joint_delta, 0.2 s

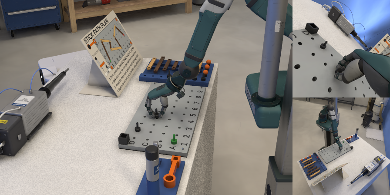R joints -74 44 117 -21 -1, 192 521 941, 3 4 -100, 25 97 5, 13, tips 15 33 124, 24 60 125, 6 63 125. Torso joints 769. Base. Camera -1159 471 1774, 87 6 -49, 5 -100 -4

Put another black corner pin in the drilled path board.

R500514494492500487t500508498i500496499m500495497 B500500500
